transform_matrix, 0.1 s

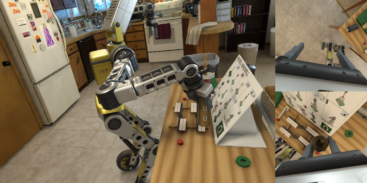R 279 -520 193, 40 14 -91, 34 -94 0, 45. L 385 339 340, 0 0 -100, 0 -100 0, 110. Base. Camera -102 -1128 624, 17 88 -43, 95 -26 -16
right matrix: 0.853 0.340 0.395 0.279 0.308 -0.940 0.144 -0.520 0.421 -0.001 -0.907 0.193; gripper: 0.045
left matrix: 1.000 0.000 0.001 0.385 0.000 -1.000 0.001 0.339 0.001 -0.001 -1.000 0.340; gripper: 0.110
base: 0.000 0.000 0.000

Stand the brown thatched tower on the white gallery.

right matrix: 0.853 0.340 0.396 0.306 0.308 -0.940 0.145 -0.477 0.422 -0.002 -0.907 0.213; gripper: 0.035
left matrix: 1.000 0.000 0.000 0.384 0.000 -1.000 0.000 0.339 0.000 0.000 -1.000 0.338
